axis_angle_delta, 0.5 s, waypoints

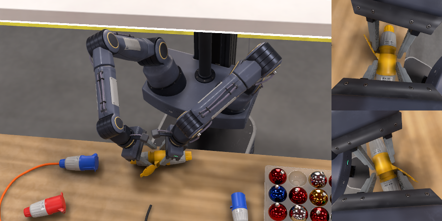R 508 -9 48, -22 47 -86, 97 16 -17, 57. L 489 32 46, 11 -42 -90, -91 -40 8, 49. Base. Camera 1333 487 1564, -54 -27 -80, -38 92 -6

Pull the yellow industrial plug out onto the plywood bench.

right position: 0.1 0.2 -0.2; rotation: 0.62 0.70 0.37 0.2; gripper: 3.8
left position: -0.1 0.0 -0.5; rotation: 0.52 -0.32 -0.79 0.9; gripper: 4.0
base: 0.0 0.0 0.0
